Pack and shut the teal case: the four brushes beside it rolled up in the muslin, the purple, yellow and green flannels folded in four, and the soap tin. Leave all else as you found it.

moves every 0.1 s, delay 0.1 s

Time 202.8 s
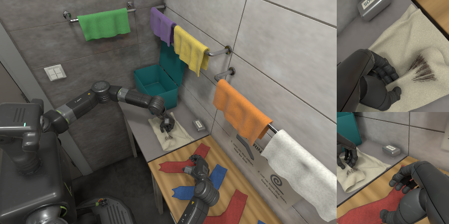C547 R522706360451573547560489579047t515516624i521578625m504578625r487578621l472580609e486693257 L494723422468593484416464459012t515464622i521438624m504437625r488439621l472437610e413667442

L501499501496500508500t500508502i500496501m500497501r500495500l500495500
L501499501496500508500i500497501
L501499501496500508500m500499500r500498500
L501498501496500508500
L501498501496500508500r500501500
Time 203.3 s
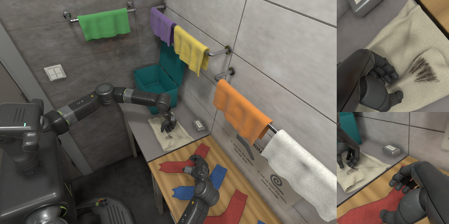C547 R523706360451573547560490579047t515516624i521578625m504578625r487578621l472580609e486693257 L495723422455587478422450462022t515472624i521434626m504434625r488434621l472432610e420667436

L501499500496500508500
L501499501496500508500
L501499501497500507500
L500499500498500504500
hold
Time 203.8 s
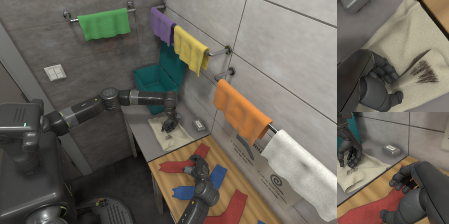C547 R523707359451573547560490579047t515516624i521578625m504578625r487578621l472580609e486693257 L495722422444578473430438465022t515472624i521434626m504435625r488435621l472432610e426667428

hold
L498499501500500500500
hold
hold
hold
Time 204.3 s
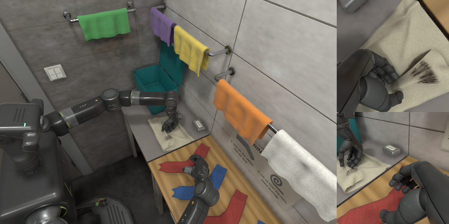C547 R523706359451573547560489579047t515516624i521578625m504578625r487578621l472580609e486693257 L495722422443578473430437466022t515472624i521434626m504435625r488435621l472432610e427668428

L499498500501500497500t500501500m500499500r500499500
L500496500503500494500t500503500i500497500m500496500r500496500l500497500e492494509
L500493501505500490500m500495500
L500491501506499488500m500497500
L499490500506499486500t500503500i500497500m500497500r500497500l500497500
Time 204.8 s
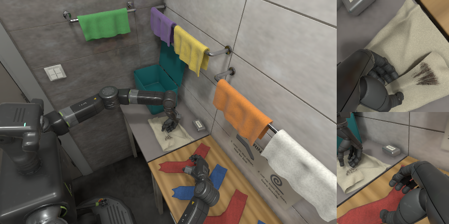C547 R523706359451573547560489579047t515516624i521578625m504578625r487578621l472580609e486693257 L496721423451584477425446463028t515474624i521432626m504431625r488431621l472429610e421665434

L499490499507500486500t500503500
L496490498506500486500t500506500i500494500m500495500r500494500l500494500
L494490496505500487500t500503500i500498500m500498500r500498500l500497500
L491490494504500487500t500507500i500493500m500494500r500493500l500493500
L490489493504500487500t500502500i500498500m500498500r500498500l501498500
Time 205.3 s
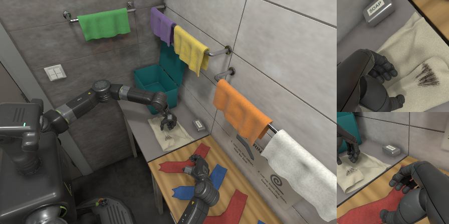C547 R522706360451573547560490579047t515516624i521578625m504578625r487578621l472580609e486693257 L496717422473595486415469458038t515480624i521427626m504426625r488426621l472424610e410663443

L490490493504499487500t500507500i500493500m500493500r500493500l501494499
L490490493504499487500t500502500i500498500m500498500r500499500l500499499
L489491493504500488500t500507500i500494500m500494500r500494500l500493500
L489492493504500488500t500502500i500499500m500499500r500498500l500498500e483497509
L488496492504499487500t500507500i500494500m500494500r500493500l500494500
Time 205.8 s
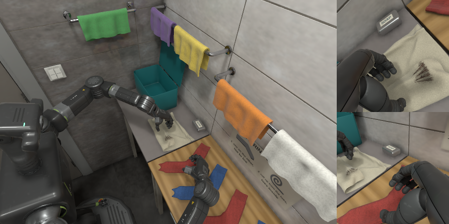C547 R522706360451573547560490579047t515516624i521578625m504578625r487578621l472580609e486693257 L492712419495600493411492456053t515487624i521419626m504419625r488419622l472416609e401662450

L487500491505499486500t500502500i500498500m500498500r500498500l500499500
L485506490504499486500t500507500i500493500m500493500r500494500l501497500
L485508488504499485500t500502500i500498500m500498500r500499500l500499500
L485509488504499485500t500507500i500493500m500493500r500494500l500496499
L485509489504499486500t500502500i500498500m500498500r500498500l500499500
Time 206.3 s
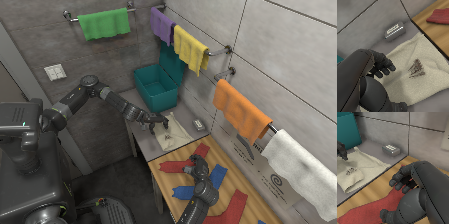C547 R522707360451573547560490579047t515516624i521578625m504578625r487578621l472580609e486693257 L486714414520598501413519455065t515493624i521413626m504413625r488413622l473412609e392668453

L487508491503499488500t500507500i500493500m500493500r500493500l500495498
L490506493502499491500t500511500i500490500m500490500r500489500l500491496
Li500490500m500490500l500490496
L498500499
hold
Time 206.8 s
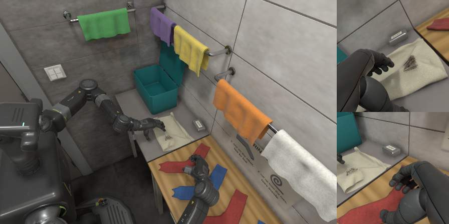C547 R522706360451573547560490579047t515516624i521578625m504578625r487578621l472580609e486693257 L482717411535593505418533454091t515506624i521400626m504401626r487400622l472401605e389673454

Lr500499500
L499499500500500499500
hold
L499499499
hold
Lt505497501i500497499m500499500
Lt531480501i501486494m500491499r500497499l499499500
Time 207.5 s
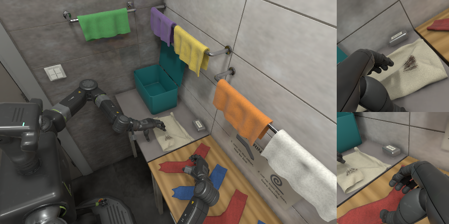C547 R522706360451573547560490579047t515516624i521578625m504578625r487578621l472580609e486693257 L482717411536593505418534454092t515507624i521400626m504400625r487399622l472400605e389673454

Lt555451489i503475487m500479497r499488497l497495497
Lt553426469i504467479m500457484r497469487l494490494
Lt518416454i504472478m501462483r496467484l490479483
Lt487435461r496473482l490479481
Li502492492m500488489r498486488l494488488
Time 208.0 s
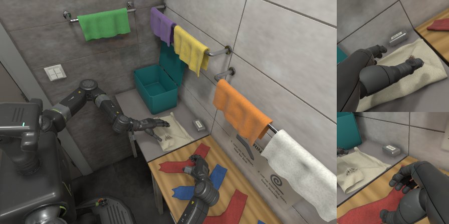C547 R522706360451573547560490579047t515516624i521578625m504578625r487578621l472580609e486693257 L482717411536593505418534454046t577420588i526362602m504355610r484366608l465385595e389673454

L499499500t488488493r499493492
Lt493496498m500496495l499500499
L499502499t496498499i500500499r500498498l500499499
L498507498501500498500i500499499e502503499
L498514496502499496500i500500499e502509499
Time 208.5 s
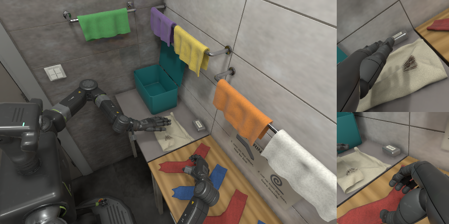C547 R522706360451573547560490579047t515516624i521578625m504578625r487578621l472580609e486693257 L482718411536593505418534454030t556397574i527357597m504347602r482355597l460377585e389673454

L498521495502499493500e501517498
L497524494502499492500
L497525494502499492500
L498521495501499494500
L498517497501500497500
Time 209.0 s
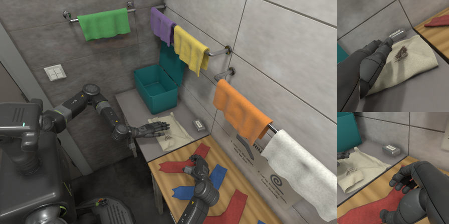C547 R522706360451573547560490579047t515516624i521578625m504578625r487578621l472580609e486693257 L482729408546588508423545454030t556396574i527357596m504347602r482355597l461377585e390683453

L498513499
L499511499
L499509500
L499506500
L499504500e502499500
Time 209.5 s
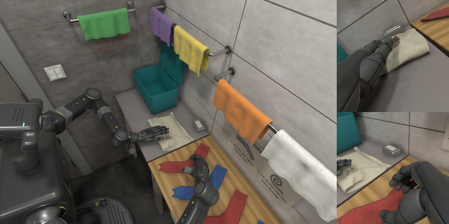C547 R522706360451573547560490579047t515516624i521578625m504578625r487578621l472580609e486693257 L482735408548587509424546455030t556396574i527357596m504347602r482355597l461377585e390687452

hold
hold
hold
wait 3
L500498499
hold
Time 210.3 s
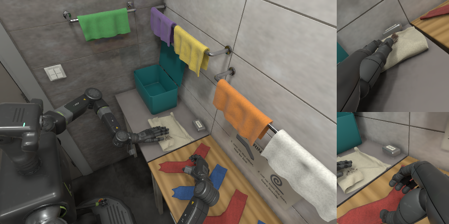C547 R522706360451573547560490579047t515516624i521578625m504578625r487578621l472580609e486693257 L482736408548587509424546455030t556396574i527357596m504347602r482355597l461377585e390686452

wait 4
L499500500
hold
L499501500
hold
L499501499
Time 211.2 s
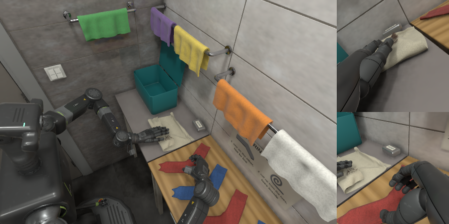C547 R522706360451573547560490579047t515516624i521578625m504578625r487578621l472580609e486693257 L482737408548587509424546455030t556396574i527357596m504347602r482355597l461377585e390687452

hold
L499501500
L499500500
hold
hold
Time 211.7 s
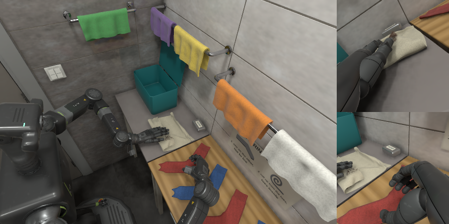C547 R522706360451573547560490579047t515516624i521578625m504578625r487578621l472580609e486693257 L482737408548587509424546455030t556396574i527357596m504347602r482355597l461377585e390687451

hold
L499500500
hold
L500501500
L500501499
hold
L499500499
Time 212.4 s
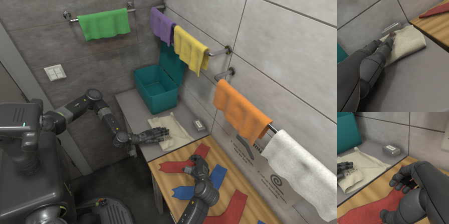C547 R522706360451573547560490579047t515516624i521578625m504578625r487578621l472580609e486693257 L482738408548587509424546455030t556396574i527356596m504347602r482355597l461377585e391688451

L499501500i500500501r500501501
hold
hold
hold
Li500502502
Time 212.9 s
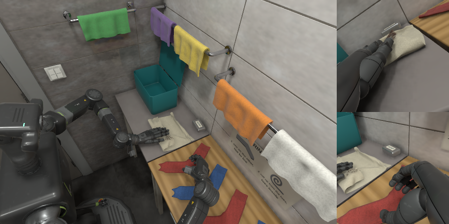C547 R522706360451573547560490579047t515516624i521578625m504578625r487578621l472580609e486693257 L482738408548587509424547455030t556396574i527355596m504347602r483354597l461377585e390688451

Lr500502502
L501500501
L503500502i499501502
L505500502
L505500502i499501501
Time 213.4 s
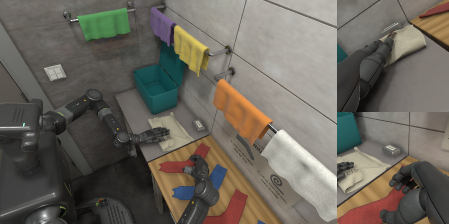C547 R522706360451573547560490579047t515516624i521578625m504578625r487578621l472580609e486693257 L483738408548587509424547455030t556396574i527355595m504347602r483355597l461377585e391688451

L505500503i499504504r499501502
L504500503i499505505r499500500
L504502503i499506506r500499499
L504502503i499501500
L504502503i499500499
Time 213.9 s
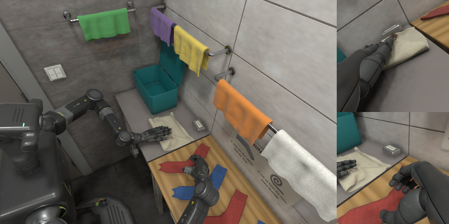C547 R522706360451573547560489579047t515516624i521578625m504578625r487578621l472580609e486693257 L486737410549587509424547455029t556396574i526358599m504347602r482355598l461376585e392687451

L504502502i500500498l500503503
L505501502i501500498l499501500
L504501502i501500497l500502502
L502501501i501499496l499500500
L501499500t499499500i501498496
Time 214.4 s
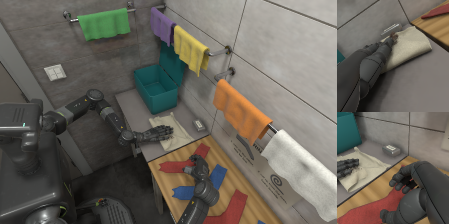C547 R522707360451573547560490579047t515516624i521578625m504578625r487578621l472580609e486693257 L488738411548587509424547455029t556396574i527358598m504347602r482355597l460376584e392687451

Li500499500
Li500501502l500501501
Lt500500501i500500501
hold
Lt501501500
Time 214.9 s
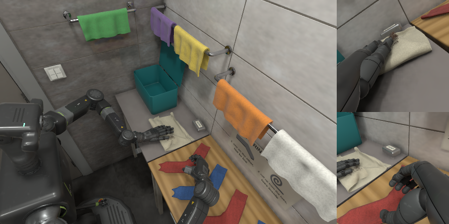C547 R522706360451573547560489579047t515516624i521578625m504578625r487578621l472580609e486693257 L489738411548587509424546455029t555396575i527356597m504347602r482355597l460377585e393687450

Lt501500500
hold
Ll500501501
Lt499500500
L500500500
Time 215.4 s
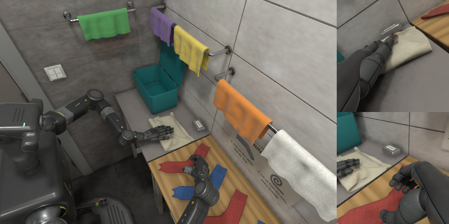C547 R522706360451573547560490579047t515516624i521578625m504578625r487578621l472580609e486693257 L489738411548587509424546455030t556396574i527356596m504347602r482355597l460377585e393687450

L502500501
L503501502
L504501503t499499500
L505501502
L505500502t499500500
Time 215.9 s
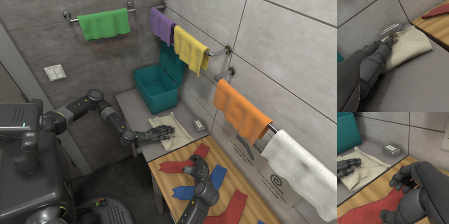C547 R522706360451573547560490579047t515516624i521578625m504578625r487578621l472580609e486693257 L491738412548587509424546455029t555396574i527356597m504347602r482355597l460377585e393688450

L505500503t501500500
L505500503
L505500503t501500500
L505500502
L505500502t499500501
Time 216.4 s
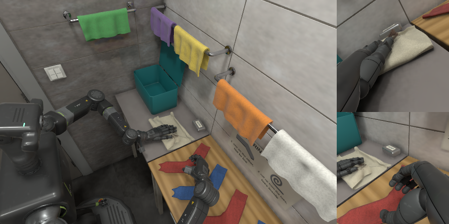C547 R522706360451573547560489579047t515516624i521578625m504578625r487578621l472580609e486693257 L494739413548587509424546455029t556396574i527356597m504347602r482355597l460377585e395688450

L505500502t501501501
L504500503
L504500502
L505500502
L505501502t499500500
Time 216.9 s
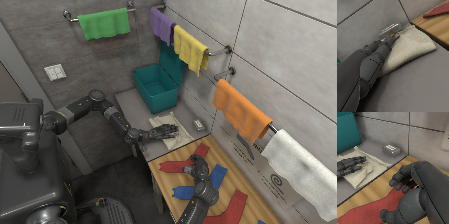C547 R522706360451573547560489579047t515516624i521578625m504578625r487578621l472580609e486693257 L496739414548587509424546455030t557397575i527356597m504347602r482355597l460377585e396688449

L504500503
Lt498499500l500499500
hold
Li500501501
Lt499500500l500499499
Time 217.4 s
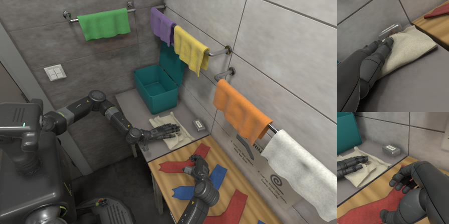C547 R522706360451573547560489579047t515516624i521578625m504578625r487578621l472580609e486693257 L498739415548587509424547455029t555396574i527356597m504347602r482355597l460376584e396688449

Lt501501500
Lt501500500
Ll500501501
hold
Lt499500500
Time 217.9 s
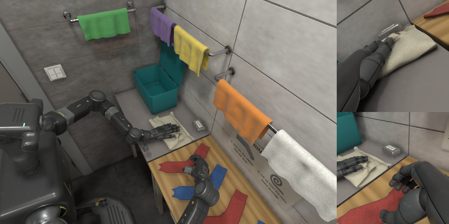C547 R522706360451573547560490579047t515516624i521578625m504578625r487578621l472580609e486693257 L497740415548587509424546455029t556396574i527357597m504347602r482355597l460376583e396688449

Ll500502502
hold
Lt499500501
hold
hold
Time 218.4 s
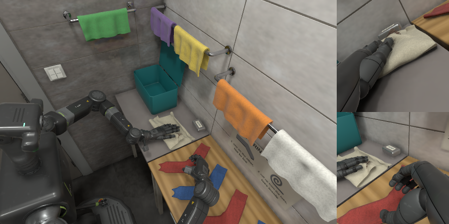C547 R522706360451573547560489579047t515516624i521578625m504578625r487578621l472580609e486693257 L497740415548587509424546455029t556396574i527357597m504347602r482355597l460377585e396688449

hold
hold
hold
L500496500
L500492500
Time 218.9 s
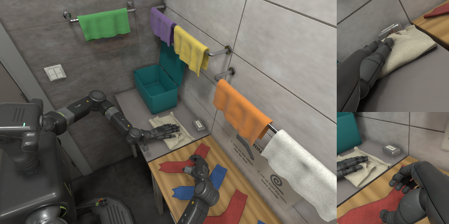C547 R522706360451573547560490579047t515516624i521578625m504578625r487578621l472580609e486693257 L498739415548587509424546455029t555396575i527357597m504347602r482355597l460377585e396688449

L499486500
L499482500t500500499
L499477502499500502500
L500474505499500506500e502477504
L500469508499501510500t501500500e503469505
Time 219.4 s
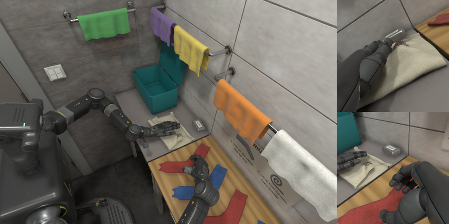C547 R522706360451573547560490579047t515516624i521578625m504578625r487578621l472580609e486693257 L498731416545589508422543454029t555396574i527357597m504347602r482355597l460377585e396682450

L500466510499501513500e504465504
L500465512498501515500e504465502
L500463513498501516500e505465500
L500463512498501515500e506468498
L500465511498501515500
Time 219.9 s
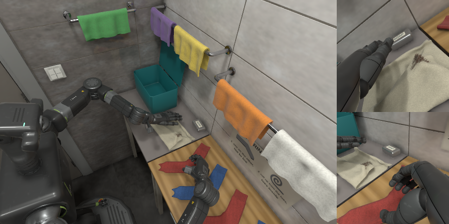C547 R522707360451573547560490579047t515516624i521578625m504578625r487578621l472580609e486693257 L497714422521598505413521455029t556396574i527357597m504347602r482355597l460377585e398665451

L500471509498501512500
L499479506499501509500
L498488503
L499494501500500502500
hold
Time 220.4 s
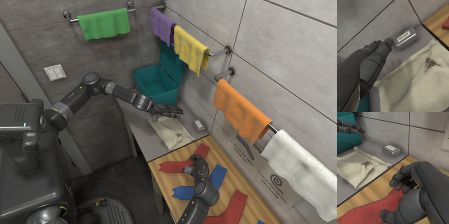C547 R522706360451573547560489579047t515516624i521578625m504578625r487578621l472580609e486693257 L497705425508600503411509456029t556396574i527357597m504347602r482355597l460377585e400659450

hold
hold
hold
hold
L499500500
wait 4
L498499500t510508504i499504505m500502502
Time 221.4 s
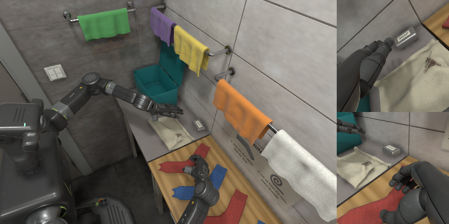C547 R522706360451573547560490579047t515516624i521578625m504578625r487578621l472580609e486693257 L497705425508600503411508456029t556396574i527357597m504347602r482355597l460377585e400659450

Lt523533520i497516515m500513511r501506506l501501502
L499499500t514562538i496525521m500524518r503515514l503502504
Lt480585545i495531521m500532517r504527520l507509510
Lt441585530m500530512r504527516l510516514
Lt449556512i498513506m500522506r502518509l507512510
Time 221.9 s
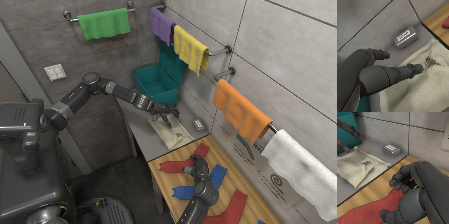C547 R522706360451573547560490579047t515516624i521578625m504578625r487578621l472580609e486693257 L497705425508600503411508456083t550483625i521390622m504382623r486381617l467387596e400659450

Lt467529499r501512504l504506505
Lt487510497l502503502
L499499499
L501503496500500501500l501501501
L504507491499500502500
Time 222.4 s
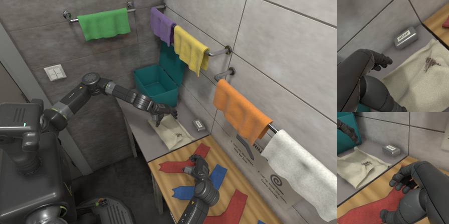C547 R522706360451573547560490579047t515516624i521578625m504578625r487578621l472580609e486693257 L497706425507600503411508456096t515512623i521394624m505393625r487393621l472396602e401659449

L508513485499500503500
L511516481498500504500
L510518480498500504500e521504487
L508516483498500504500
L505515489
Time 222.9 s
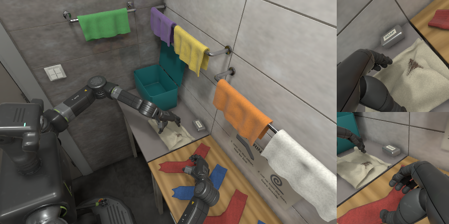C547 R523706360451573547560489579047t515516624i521578625m504578625r487578621l472580609e486693257 L502714416501600500410501456096t515512623i521394624m505393625r487393621l472396602e409661444

L502514494
L499512498
L498511499
L498512500
L498511500
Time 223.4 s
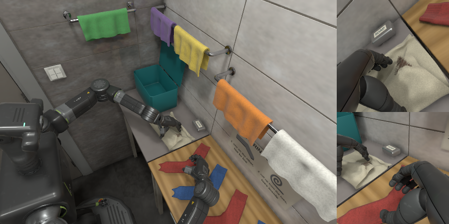C547 R522706360451573547560490579047t515516624i521578625m504578625r487578621l472580609e486693257 L502721414500600500410500456096t515512623i521394624m505393625r487393621l472396602e411665443

L499508500
L499506500
L499503499
hold
hold
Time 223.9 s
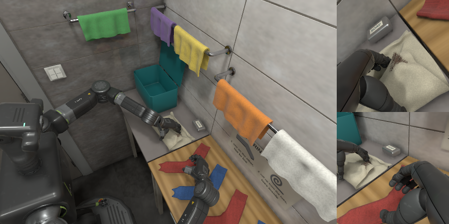C547 R522706360451573547560489579047t515516624i521578625m504578625r487578621l472580609e486693257 L502724414500600500410500456096t515512623i521394624m505393625r487393621l472396602e411666443

L499499500
hold
L498499500i500501500m499502500r500501500l500501500
L497499499
L495499498t500498501i500501501m500503500r500502500l500501501
L493499497r500502500
L492499497t500497501i500503501m500503500r500503500l499499500
L491499497
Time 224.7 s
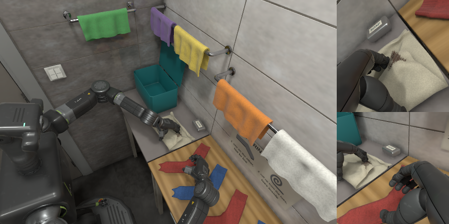C547 R523706360451573547560490579047t515516624i521578625m504578625r487578621l472580609e486693257 L500724413500600500410500456096t515510624i521397625m504396625r487395621l472398603e410666444

L492499498m500501500r500504500l500503501
L494499498t500494501i501500500m500502500r500506500l500504502
L496499498t500497500i500497499m500502500r500502500l500501500
L496499498i500500499m500503500r500501500
L496499498501500499500t500499500i500500499m500504500r500501500l500498499
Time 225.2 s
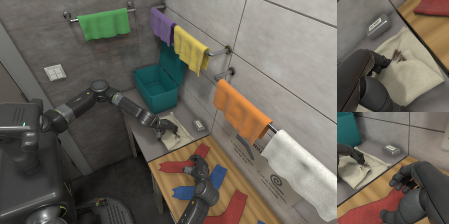C547 R522706360451573547560490579047t515516624i521578625m504578625r487578621l472580609e486693257 L498724412500600500410500456090t515505625i521401626m504399625r488401621l473404606e409667445

L496499498i500496499m500501500r500503500l500499499
L496499499t500493501i500496499m500501500
L497499500t500491501i500498499m500501500e500496500
L497499499t500491501i500502500
L496499498t500500499i500501499m500505500r500503500l499499500
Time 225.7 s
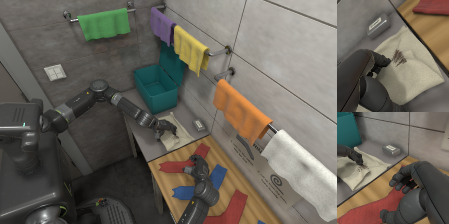C547 R522706360451573547560490579047t515516624i521578625m504578625r487578621l472580609e486693257 L496724412501600501410501455081t515498625i521401626m504402625r488403621l473406607e408665445

L496499498t500501499i500502499m500505500r500505500l499500500
L496499499i500503499m500505500
L497499499t500499500i500505500m500505500r500504500l500502501
L497499499i500506500
L496499499t500497500i500506500m500504500r500503500l500503501
